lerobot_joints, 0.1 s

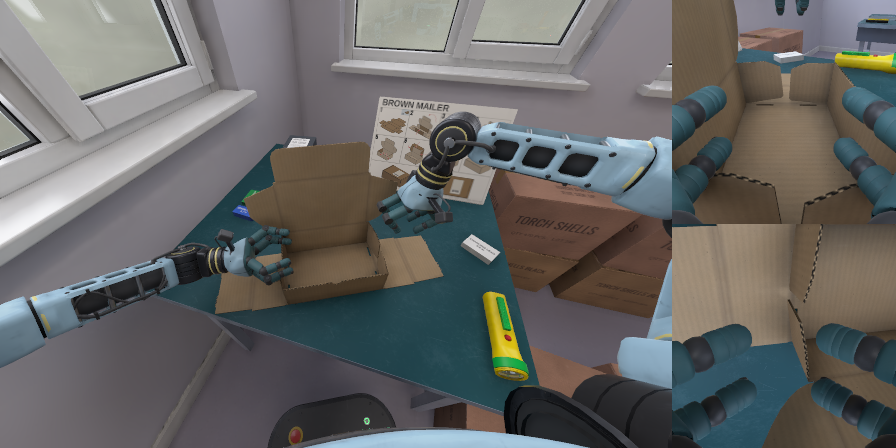R joints 114 61 -111 110 -71 78 134, 443 -215 146, -1 21 -98, -3 98 21, 32, tips 19 -24 109, 19 24 109, -19 24 109, -19 -24 109. L joints 67 54 -99 94 7 50 145, 451 51 105, 2 -100 -1, -100 -2 0, 67, tips 19 42 126, 19 -42 127, -19 -43 127, -19 42 127. Torso joints 573. Base. Head -9 47. Camera 127 -13 533, 67 -11 -73, -16 -99 0
{"right_j1.pos": 113.7, "right_j2.pos": 60.7, "right_j3.pos": -110.7, "right_j4.pos": 110.0, "right_j5.pos": -70.6, "right_j6.pos": 78.1, "right_j7.pos": 134.0, "right_grip.pos": 29, "right_thumb_x.pos": 18.6, "right_thumb_y.pos": -24.0, "right_thumb_z.pos": 109.3, "right_index_x.pos": 18.6, "right_index_y.pos": 24.2, "right_index_z.pos": 109.0, "right_middle_x.pos": -18.6, "right_middle_y.pos": 23.9, "right_middle_z.pos": 109.0, "right_ring_x.pos": -18.6, "right_ring_y.pos": -24.4, "right_ring_z.pos": 109.1, "left_j1.pos": 67.4, "left_j2.pos": 54.2, "left_j3.pos": -99.2, "left_j4.pos": 93.9, "left_j5.pos": 7.2, "left_j6.pos": 49.9, "left_j7.pos": 145.1, "left_grip.pos": 60, "left_thumb_x.pos": 18.6, "left_thumb_y.pos": 41.7, "left_thumb_z.pos": 126.5, "left_index_x.pos": 18.6, "left_index_y.pos": -41.5, "left_index_z.pos": 126.7, "left_middle_x.pos": -18.6, "left_middle_y.pos": -42.8, "left_middle_z.pos": 126.7, "left_ring_x.pos": -18.6, "left_ring_y.pos": 41.8, "left_ring_z.pos": 126.9, "t1.pos": 572.8, "forward.pos": 0.0, "left.pos": 0.0, "turn_left.pos": 0.0, "pan.pos": -9.0, "tilt.pos": 47.2}

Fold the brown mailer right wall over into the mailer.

{"right_j1.pos": 107.2, "right_j2.pos": 71.2, "right_j3.pos": -111.2, "right_j4.pos": 102.4, "right_j5.pos": -65.2, "right_j6.pos": 76.6, "right_j7.pos": 111.0, "right_grip.pos": 29, "right_thumb_x.pos": 18.5, "right_thumb_y.pos": -24.1, "right_thumb_z.pos": 108.5, "right_index_x.pos": 18.6, "right_index_y.pos": 23.7, "right_index_z.pos": 109.2, "right_middle_x.pos": -18.6, "right_middle_y.pos": 24.5, "right_middle_z.pos": 109.2, "right_ring_x.pos": -18.6, "right_ring_y.pos": -24.5, "right_ring_z.pos": 109.0, "left_j1.pos": 66.3, "left_j2.pos": 53.2, "left_j3.pos": -99.4, "left_j4.pos": 92.0, "left_j5.pos": 8.0, "left_j6.pos": 51.0, "left_j7.pos": 145.4, "left_grip.pos": 61, "left_thumb_x.pos": 18.6, "left_thumb_y.pos": 41.7, "left_thumb_z.pos": 127.3, "left_index_x.pos": 18.6, "left_index_y.pos": -41.6, "left_index_z.pos": 126.7, "left_middle_x.pos": -18.6, "left_middle_y.pos": -48.0, "left_middle_z.pos": 126.6, "left_ring_x.pos": -18.6, "left_ring_y.pos": 43.4, "left_ring_z.pos": 126.9, "t1.pos": 571.9, "forward.pos": -0.2, "left.pos": 0.0, "turn_left.pos": 0.0, "pan.pos": -9.0, "tilt.pos": 47.3}
